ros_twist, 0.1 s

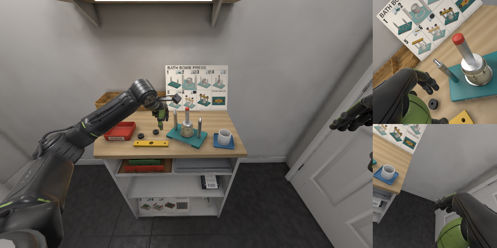R 391 -232 303, 0 0 -100, 100 0 0, 96, tips 15 -12 123, 21 106 124, 4 106 125, -13 107 122, -28 104 102. L 555 283 121, -1 0 -100, -98 -19 0, 53, tips 15 -13 124, 24 -80 125, 6 -81 125, -10 -40 66, -21 -39 59. Camera 105 27 494, 76 24 -60, 30 -95 0

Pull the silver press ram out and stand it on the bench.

right_twist: {linear: {x: 0.000, y: 0.000, z: 0.000}, angular: {x: 0.00, y: 0.00, z: 0.00}}
right_gripper: {position: 0.096}
right_thumb: {thumb_x: 0.000, thumb_y: 0.000, thumb_z: 0.000}
right_index: {index_x: 0.000, index_y: 0.000, index_z: 0.000}
right_middle: {middle_x: 0.000, middle_y: 0.000, middle_z: 0.000}
right_ring: {ring_x: 0.000, ring_y: 0.000, ring_z: 0.000}
right_little: {little_x: 0.000, little_y: 0.000, little_z: 0.000}
left_twist: {linear: {x: 0.095, y: -0.127, z: 0.155}, angular: {x: 0.01, y: 0.04, z: -0.27}}
left_gripper: {position: 0.053}
left_thumb: {thumb_x: 0.000, thumb_y: 0.000, thumb_z: 0.000}
left_index: {index_x: 0.000, index_y: 0.000, index_z: 0.000}
left_middle: {middle_x: 0.000, middle_y: 0.000, middle_z: 0.000}
left_ring: {ring_x: 0.000, ring_y: 0.000, ring_z: 0.000}
left_little: {little_x: 0.000, little_y: 0.000, little_z: 0.000}
